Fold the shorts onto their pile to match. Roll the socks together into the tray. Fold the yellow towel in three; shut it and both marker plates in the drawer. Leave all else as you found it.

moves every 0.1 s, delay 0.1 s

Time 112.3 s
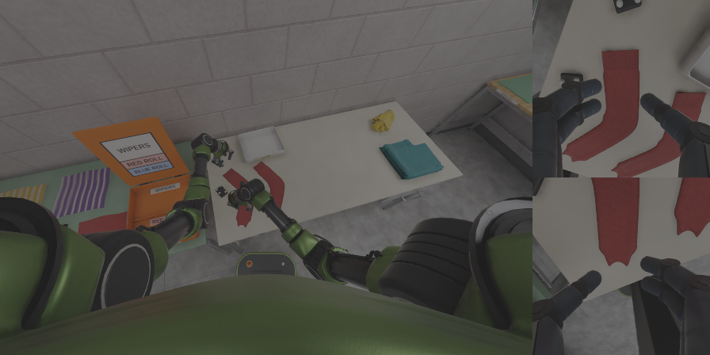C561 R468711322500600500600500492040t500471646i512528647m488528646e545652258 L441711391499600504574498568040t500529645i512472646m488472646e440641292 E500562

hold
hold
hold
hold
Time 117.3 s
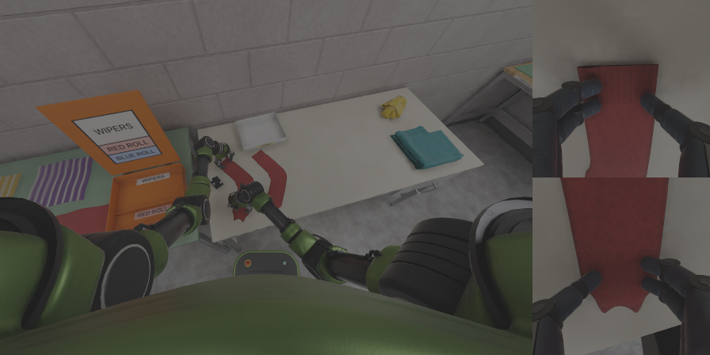C561 R468717322500600500600500491040t500471646i512528647m488528646e545652258 L441717391499600503573499568040t500529645i512472646m488472646e440640294 E500562

R501503499
R501503499 L500502499
hold
R501503499
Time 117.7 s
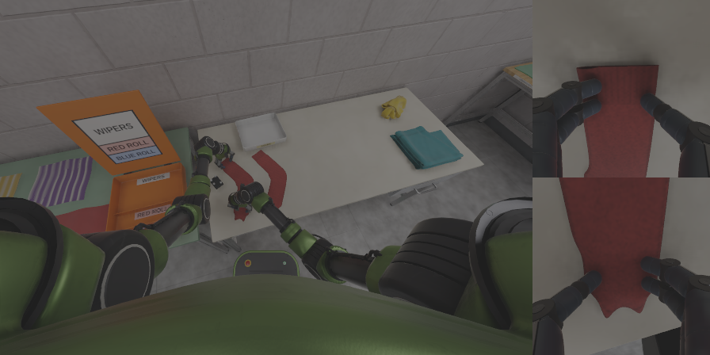C561 R468718322500600500600500491040t500471646i512528646m488528646e545652258 L441718392499600503573499568040t500529645i512472646m488472646e439640295 E500562

Lm500500501
hold
Rt500500499
hold
Rm500500501 Li500500501
hold
Lm500499501
Rt500501501i500498501m500498501 Lt500498500i500503500m500502501
Rt500504500i500495500m500495500 Lt500495500i500506500m500505500
hold
R500502499t500505500i500495500m500495500 L501501499t500495500i500506500m500505500
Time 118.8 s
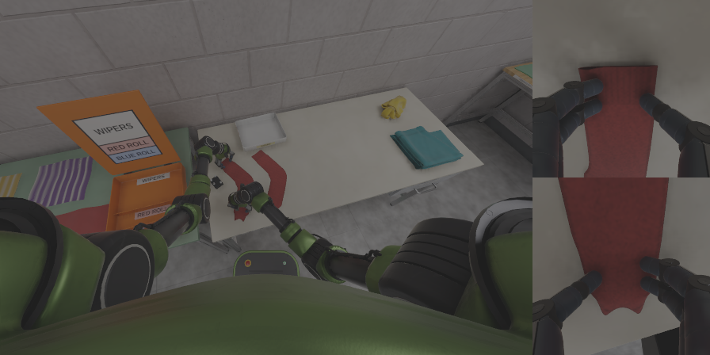C561 R468718323501600500600499491035t500473645i512525647m488526647e545652259 L441718392498600503573499568034t500526645i512476647m488475646e439640295 E500562

Rt500504500i500495500m500495500 Lt500495500i500506500m500504500
Rt500504500 Lt500495500i500506500m500504500
R501502499t500504500i500496500m500496500 L500502498t500495500i500506500m500504500
Rt500504500i500496500m500496500 Lt500495500i500505500m500504501
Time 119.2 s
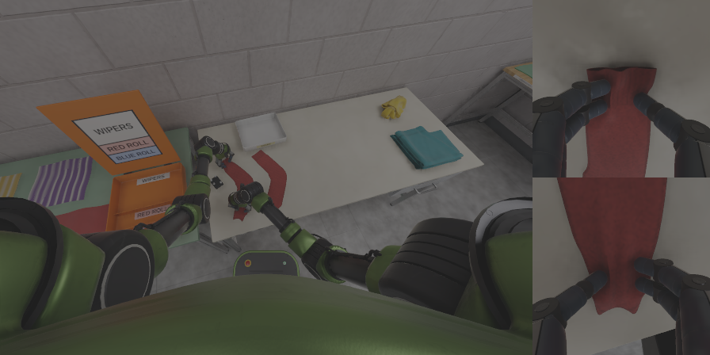C561 R468718322500600500600500491026t500478645i512520646m488520646e545652258 L441718392498600503573499568022t500520645i512482647m488480646e439640295 E500562

Rt500504500i500496500m500496500 Lt500495500i500505500m500504501
Rt500504500i500496500m500496500 Lt500495500i500505500m500504501
R501503499t500504501i500496501m500496501 L501501499t500495500i500505500m500504500
Rt500504501 L501502499t500495500i500505500m500505500
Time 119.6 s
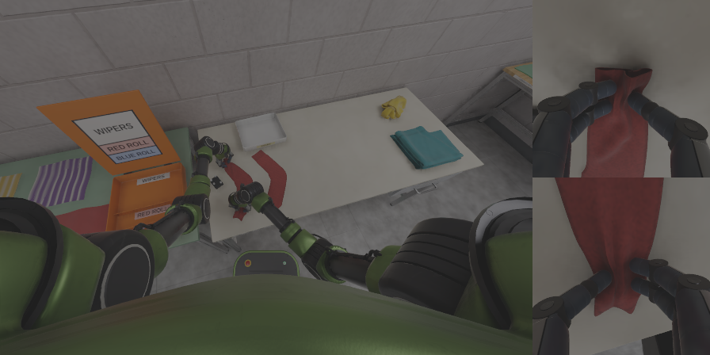C561 R468718323500600500600500491016t500482645i512516646m488516646e545652259 L441718392499600503573499568011t500514645i512488647m488485646e439640295 E500562

Rt500505500i500496500m500496500 Lt500495500i500505500m500504500
R501503499t500506500i500496500m500496500 Lt500495500i500505500m500504501
R501502499t500506499i500496500m500496500 Lt500495500i500505500m500504501
Rt500505500i500496501m500496501 Lt500494500i500506500m500504501
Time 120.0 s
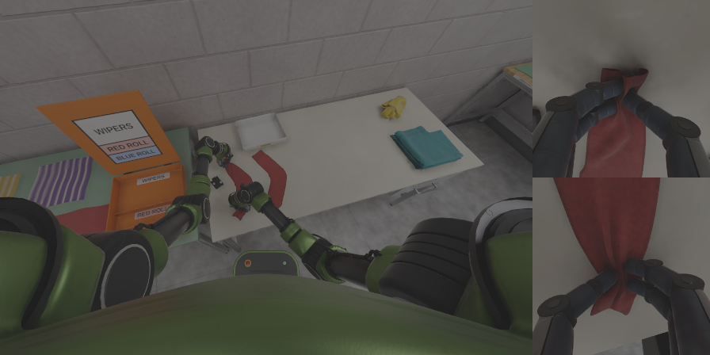C561 R468718323500600500600500491006t500488646i512511646m488511646e545652259 L441718392499600503573499568002t500510646i512493647m488489647e439640295 E500562

Rt500505500i500496500m500496500 Lt500498499i500507499m500506500
R501503499t500505500i500495500m500495500 Lm500507500
Rt500506500i500495500m500495500 L500502498t500487494i500510495m500509496
R501503498t500501499i500494500m500495500 Lt500474486i500518490m500516491
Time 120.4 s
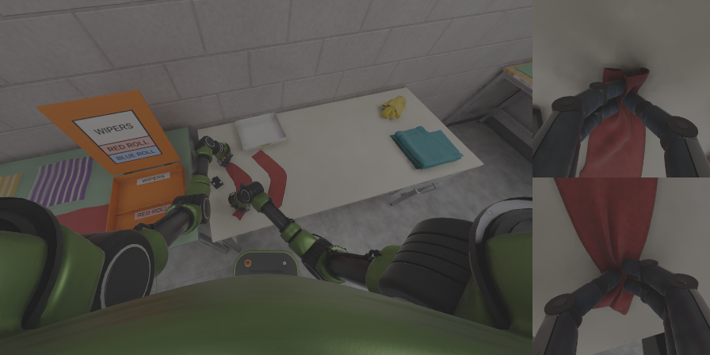C561 R468718323500600500600500491000t500491647i512508647m488508647e545652259 L441717392499600503573499568000t500511647i512495648m488493648e439640295 E500562

Rt500507497i500496498m500496498 Lt500464477i500526483m500524485
R501503498t500520490i500485493m500486493 L500502499t500466477i500527483
Rt500531481i500478488m500478488 Li500527484
Rt500534477i500474485m500474485
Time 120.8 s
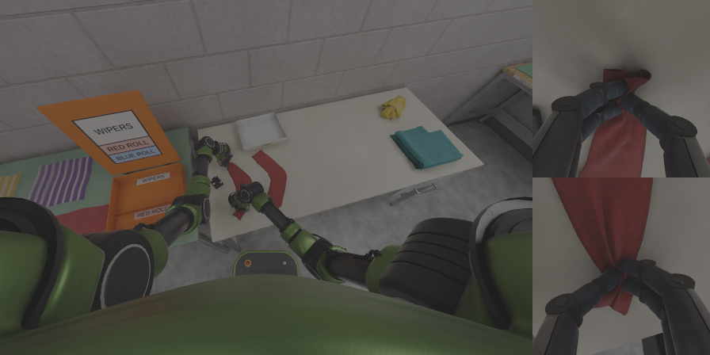C561 R468718323500600500600500491000t500492646i512507647m488507647e545652258 L441718392499600503573499568000t500507645i512496647m488495645e439640295 E500562

L500502498t500468478
hold
hold
hold
R501503499
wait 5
L500503499
hold
R501502499 L500502498
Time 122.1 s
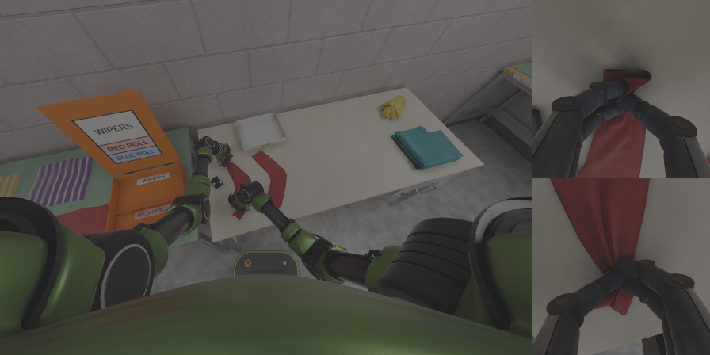C561 R468718323500600500600500491000t500494645i512506646m488507646e545652259 L441718392499600503573499568000t500507645i512496647m488495645e439640295 E500562

hold
hold
R501503499
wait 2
R501495499 L500495499
R501488499 L500488499
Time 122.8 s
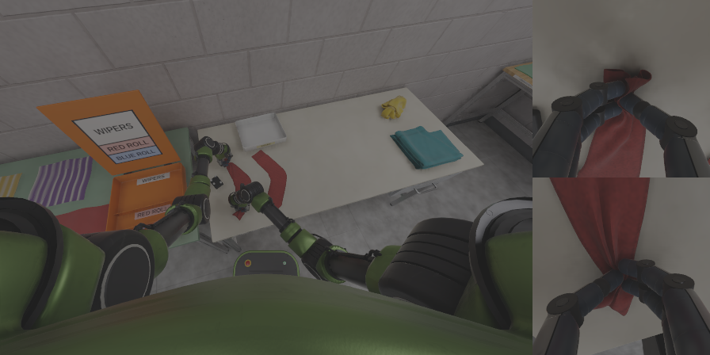C561 R468718323500600500600500491000t500494645i512506646m488507646e545652259 L441718392499600503573499568000t500507645i512496647m488495645e439640295 E500562

R501480499 L500480499
R501476498 L501476498
R502474498 L502473499501500500500
R503474498501500501500 L503473499
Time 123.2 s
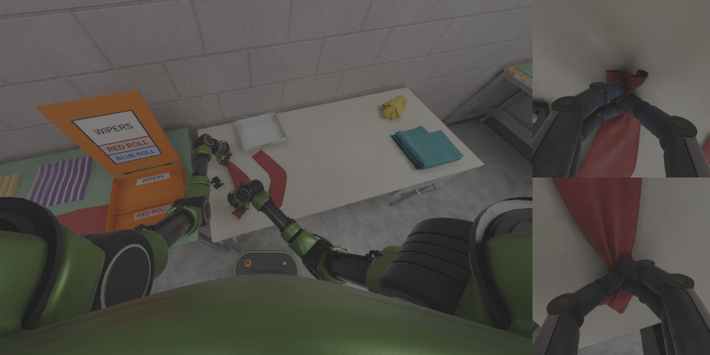C561 R468711322500600500600500492000t500494645i512505646m488507646e546652257 L441711391499600503573499568000t500507645i512496647m488495645e440641292 E500562

R506474500502501501500 L506474501502501500500
R509475501503501501500 L510475502502502500500
R512477502503501500500 L513476503502502501500
R513479503503501501500 L516477504502501501500
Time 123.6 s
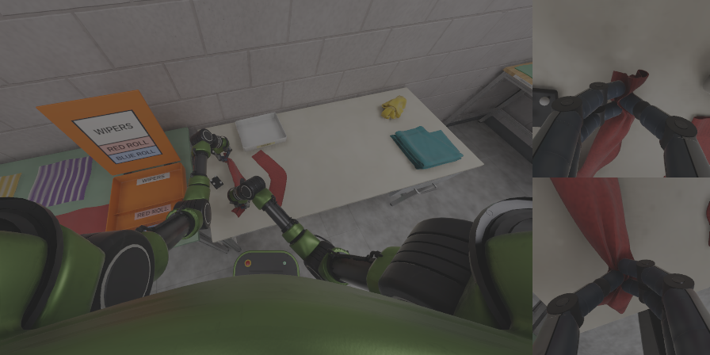C561 R470702323499600503600501491000t500494645i512505646m488507646e548653256 L444702392499600506574497567000t500507645i512496647m488495645e441642291 E500562

R514481503 L517480504502501501500
R514483503502501501500 L516483504502501500500
R510489501502500500500 L511489503
L505494501
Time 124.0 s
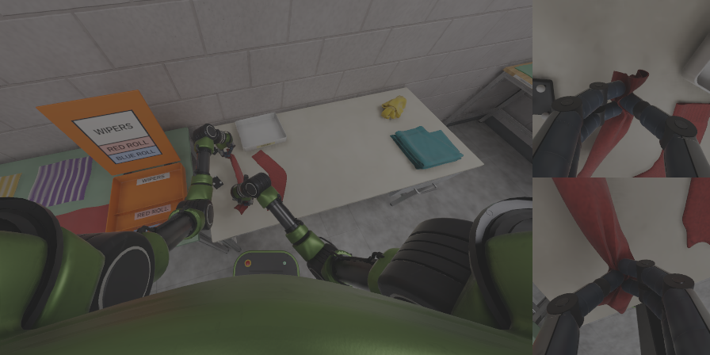C561 R475695324498600506599503490000t500494645i512505646m488507646e550653254 L449696394498600508575496566000t500507645i512496647m488495645e443642291 E500562

hold
hold
hold
hold
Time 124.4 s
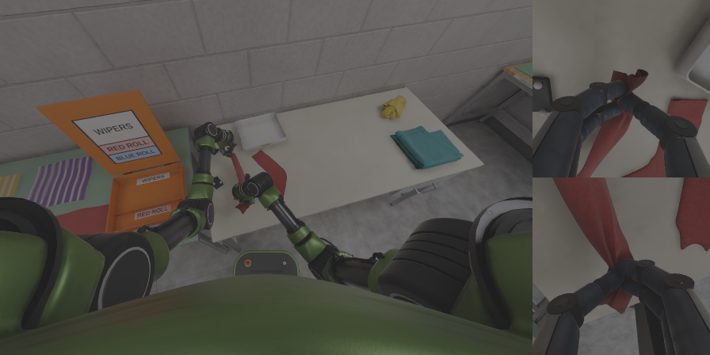C561 R476695324498600507599503490000t500494645i512505646m488507646e550653254 L450695394498600508575496566000t500507645i512496647m488495645e443642291 E500562

hold
hold
hold
R505494500 L507494501502501499500
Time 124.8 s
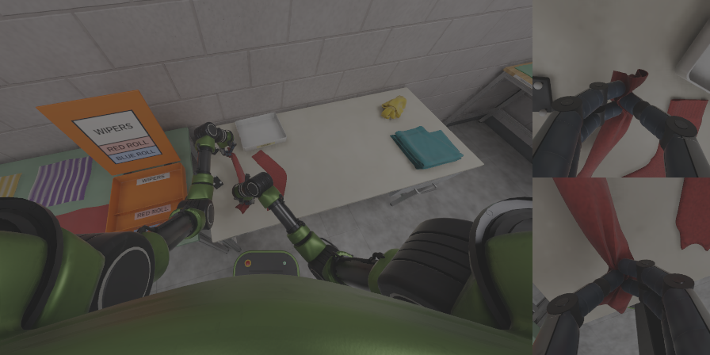C561 R476695324498600506599503490000t500494645i512505646m488507646e550653254 L450695394498600508575496566000t500507645i512496647m488495645e443642291 E500562

R509489502501501500500 L513489503503501497500
R513486503502502501500 L518485504504501495500
R514485503502502501500 L520484504505501494500
R515485502502502501500 L520485504505501494500
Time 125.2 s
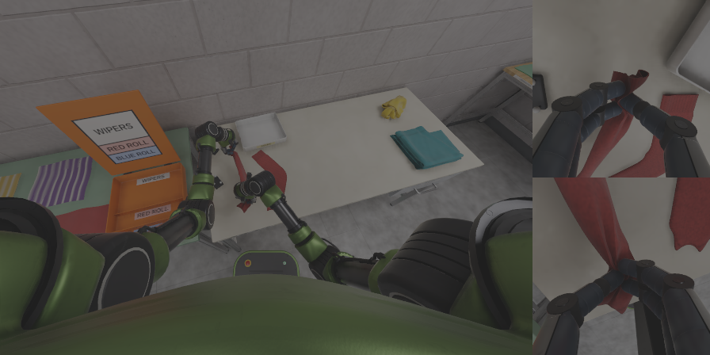C561 R479692325498600508599503489000t500494645i512505646m488507646e551653252 L454691395502599512575491565000t500507645i512496647m488495645e444642291 E500562

R515485503 L521486504505501494500
R516486503502502500500 L520486505505501494500
R517487504502502500500 L521487505505501493500
R518489503502502500500 L522489505505501493500
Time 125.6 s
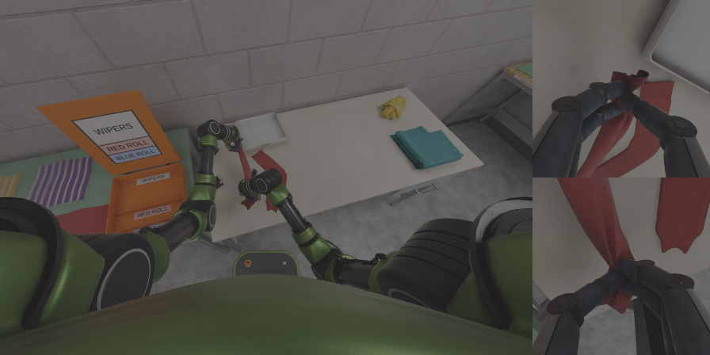C561 R484686327497599510599504487000t500494645i512505646m488507646e553653251 L461686397510598518575481563000t500507645i512496647m488495645e445642290 E500562

R519490504502502500500 L523491505505501493500
R520493504 L524493504505501494500
R522496504502501501500 L525495505505501494500
R523498505501501501500 L526497505
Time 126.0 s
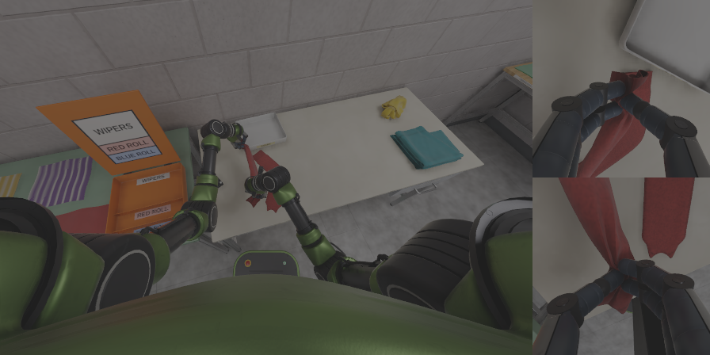C561 R491683328497599512599505485000t500494645i512505646m488507646e555653248 L470683400518596523574471561000t500507645i512496647m488495645e446643290 E500562

R525499506 L528499506
R527499506 L529499507
R529500506 L531499507
R531499507 L532498508
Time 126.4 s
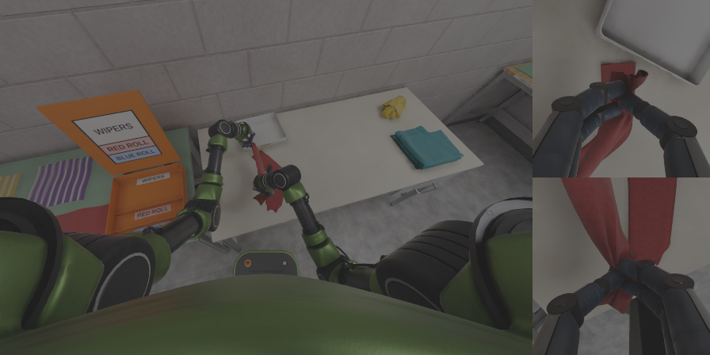C561 R500683331496599513599506484000t500494645i512505646m488507646e556653246 L480683403520595525574468560000t500507645i512496647m488495645e449641292 E500562

R532499507 L533499507
R533499508 L533499508
R534500508 L534499507
R535500508 L534500507
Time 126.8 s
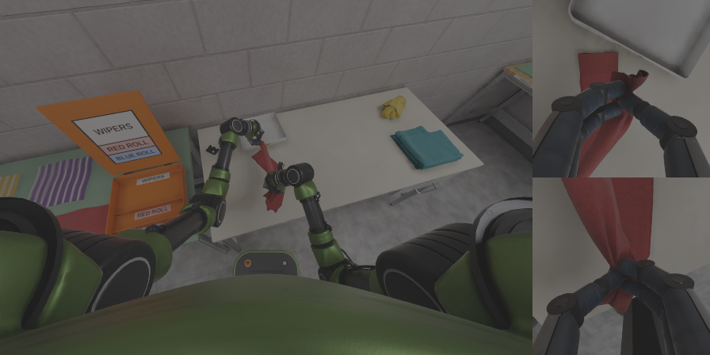C561 R511683334496599513599506484000t500494645i512505646m488507646e556653245 L491683406520595525574469560000t500507645i512496647m488495645e454638296 E500562

R536500508500500499500 L534499508
R535499508 L533499508
R534499508 L533499507
R533500508 L532500507
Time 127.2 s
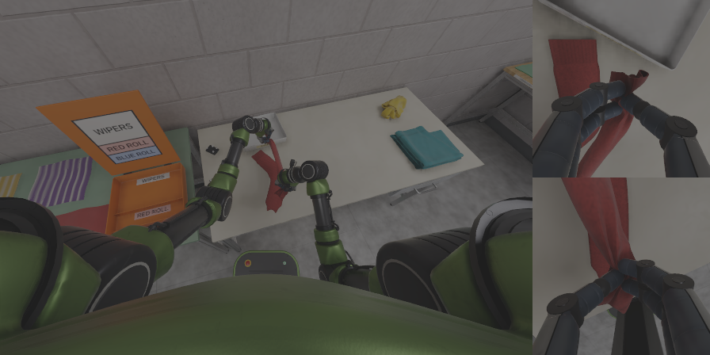C561 R524683337496599513599506484000t500494645i512505646m488507646e556653245 L503683409520595525574469560000t500507645i512496647m488495645e459635301 E500562

R533503508 L532502507500500501500
R533508508499500499500 L532507508499500502500
R531515507498500499500 L531514507498500503500
R522519505498500499500 L522518505497500503500
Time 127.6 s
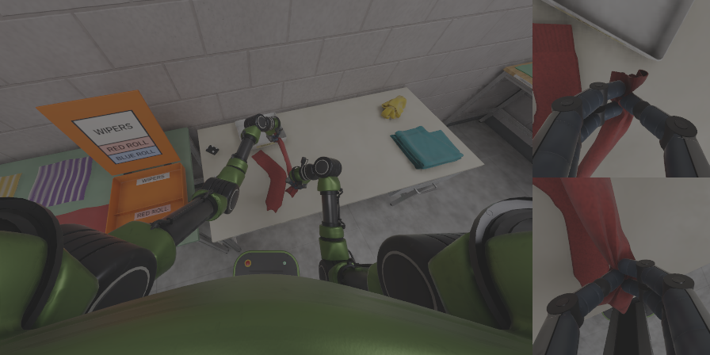C561 R537686341496599512599505484000t500494645i512505646m488507646e555653248 L517686412518596523574471560000t500507645i512496647m488495645e466628307 E500562

R510521502498500499500 L511520502497501504500
R496521498498500498500 L497520498497501504500
R486521495497501498500 L486521495497500504500
R478522493 L478521493496500504500
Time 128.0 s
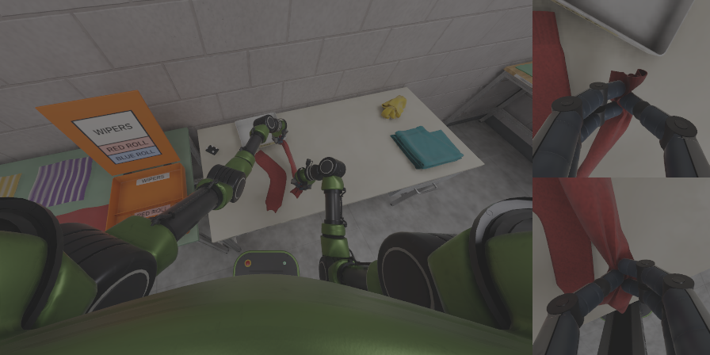C561 R539693341498600509599504484000t500494645i512505646m488507646e555653248 L518693413514597520576477561000t500507645i512496647m488495645e468622311 E500562

R475521493498500499500 L475521493496500504500
R475521493498500500500 L475520493496501505500
R476520493498500500500 L476519493496501505500
R478519493498500500500 L478517494497500504500
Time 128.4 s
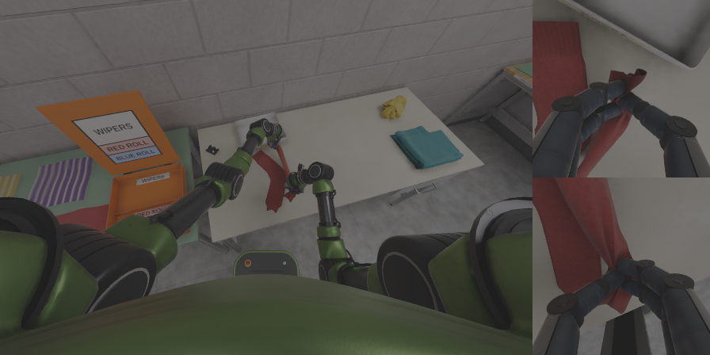C561 R530701339499600506599502483000t500494645i512505646m488507646e555653247 L509702410508599514577485561000t500507645i512496647m488495645e466622313 E500562

R479518493498500500500 L479516494497500503500
R480516494498500500500 L480516493497500503500
R480515494 L480515494497500504500
R480514494499500500500 L480514493497500504500
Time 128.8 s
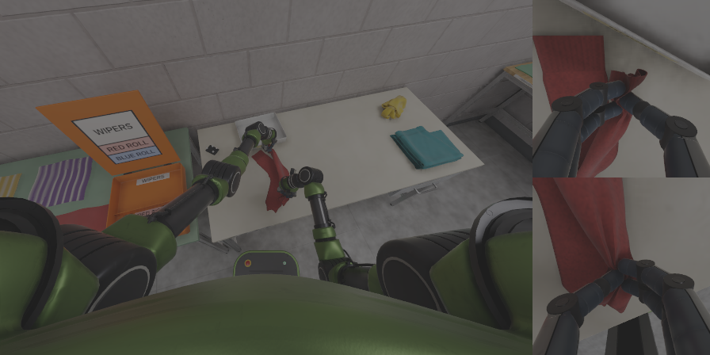C561 R523707337499600503599501483000t500494645i512505646m488507646e555653247 L503707409505599511578490562000t500507645i512496647m488495645e464620315 E500562

R481514494499500500500 L481512494498500503500
R481513494498500499500 L481511493498500503500
R481512494 L481511494498500503500
R481511494499500500500 L481511493498500503500
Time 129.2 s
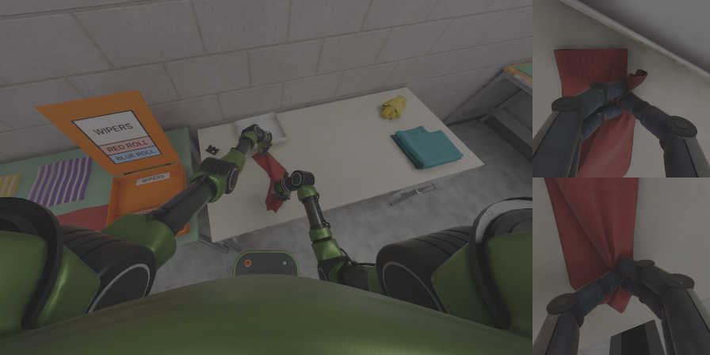C561 R516712335500600501599500484000t500494645i512505646m488507646e555653248 L496713407501600508578495562000t500507645i512496647m488495645e462619316 E500562

R481509495499500500500 L482509494498500502500
R487506496 L487506494
hold
hold
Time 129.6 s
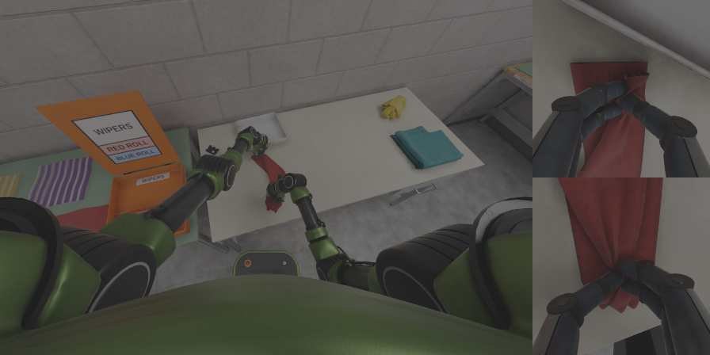C561 R511716334501600500599499483000t500494645i512505646m488507646e555653249 L490716406499600505578498562000t500507645i512496647m488495645e461618317 E500562

hold
R500500499500500501500
hold
hold
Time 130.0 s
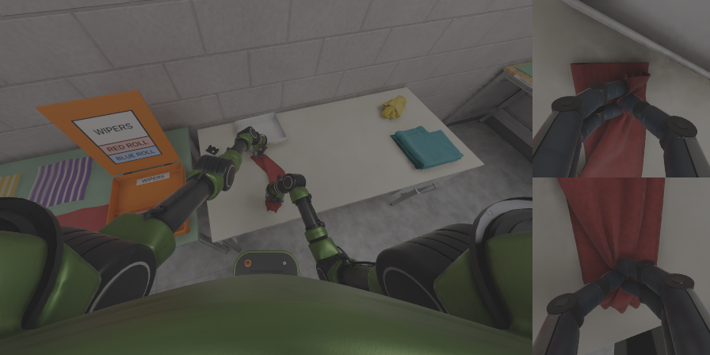C561 R511716334500600500599500484000t500494645i512505646m488507646e555653249 L490716405498600505578498562000t500507645i512496647m488495645e461618317 E500562

hold
hold
R500499499
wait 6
R500501499 L499499498
R500502499 L499501498
R500503499 L499501498
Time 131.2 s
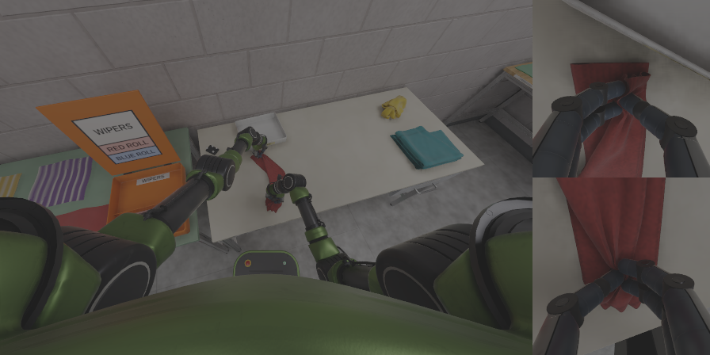C561 R511716334500600500599500484000t500494645i512505646m488507646e555653249 L490717406498600505578498562000t500507645i512496647m488495645e461617318 E500562

R499503499 L499501498e502485511
L499501497e502489508
R499501499
hold
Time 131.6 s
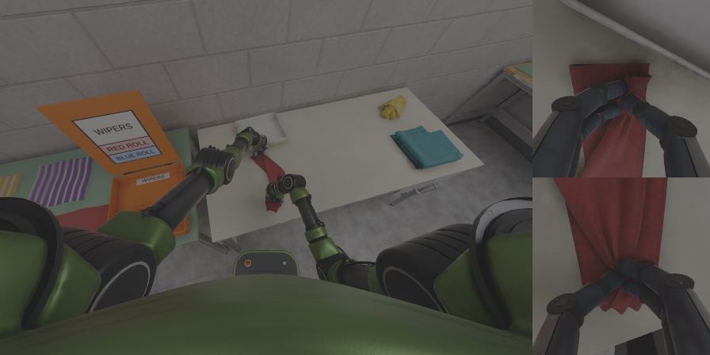C561 R511717334500600500599500483000t500494645i512505646m488507646e555653249 L490717406499600505578498562000t500507645i512496647m488495645e462613321 E500562

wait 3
Ri500476486m500475486 Lt500469479i500526484m500522488
Rt500520487i500486492m500485492 Lt500480487i500515490m500512493
Rt500496498i500507499m500506499 Lt500504498i500493498m500492500
Rt500478500i500522500m500520500 Lt500521501i500478500m500478502
Rt500475501i500524501m500523501 L499499497t500525502i500475501m500476502
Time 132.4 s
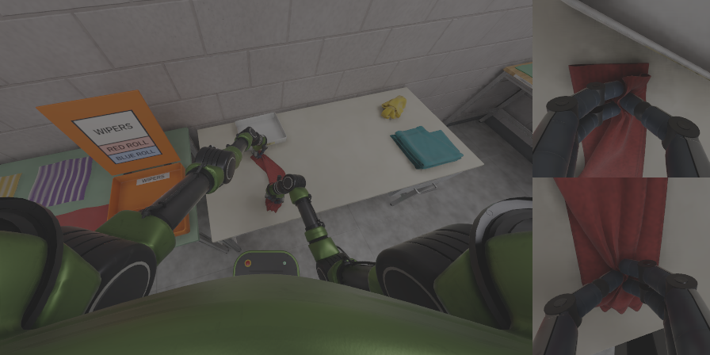C561 R511717334500600500599500484007t500488644i512512645m488512645e555653249 L490717406498600505578498562007t500512644i512488646m488487645e462613321 E500562

Rt500478501i500520501m500519501 Lt500524502m500480501
Rt500492500i500509500m500511500 Lt500517500i500492500m500487500
Ri500504501m500507500 Lt500505500m500495500
Ri500502501 Lt500497500
